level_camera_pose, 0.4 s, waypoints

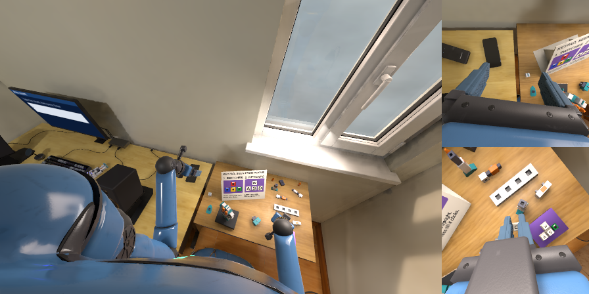R 332 862 223, 36 85 39, 73 1 -69, 14. L -159 672 423, 25 85 46, 88 1 -48, 94. Base. Camera 1711, 0 76 65, 100 0 0
R583715306536585539573501431014 L460668356525585546588501452094 B500500500

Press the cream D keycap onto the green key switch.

R591718296552585512522500402009
